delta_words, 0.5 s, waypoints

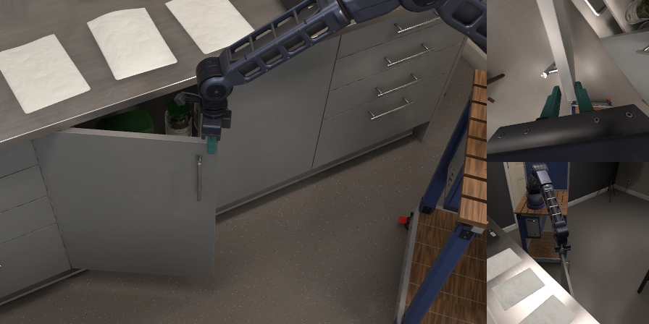R -10 1306 1085, -1 100 -6, 6 6 100, 28. Camera 2172, 4 78 62, 100 -5 0

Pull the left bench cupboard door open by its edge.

R left 30 up 1 near 151 tipnear 14 cw 19 tipleft 3 close 1
